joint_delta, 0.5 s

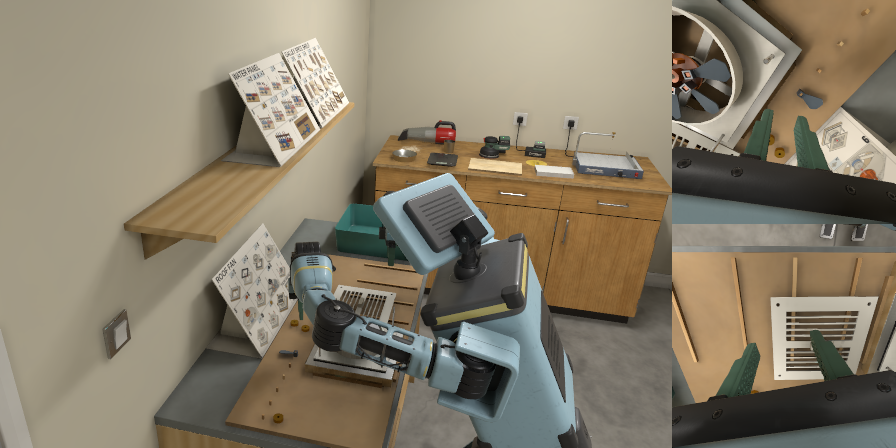R joints 120 79 -75 116 100 -106 22, 403 -410 184, 0 2 -100, -29 96 2, 60. L joints 125 7 -88 69 97 -96 -1, 559 1 168, 1 -1 -100, 90 44 1, 26. Torso joints 411. Base. Camera 33 1363 1141, 28 -86 -42, -95 -32 2

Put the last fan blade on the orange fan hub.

R502500501500501498500500 L478489451443490546928500 T499
